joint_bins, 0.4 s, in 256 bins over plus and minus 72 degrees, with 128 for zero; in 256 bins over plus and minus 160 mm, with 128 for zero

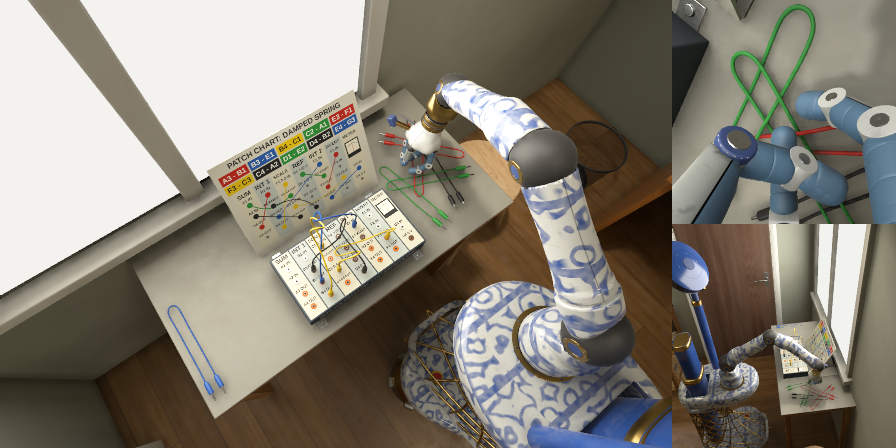R joints 3 50 -17 78 36 65 52, 594 -42 48, -3 34 -94, 6 -94 -35, 26, tips 0 28 102, 15 9 147, -15 9 146. Torso joints 460. Base. Camera 263 433 995, 30 -22 -93, -58 -82 1

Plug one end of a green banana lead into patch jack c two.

128 128 128 129 128 127 128 46 128 128 128 128 128 128 128 128 128 128 128 128 128
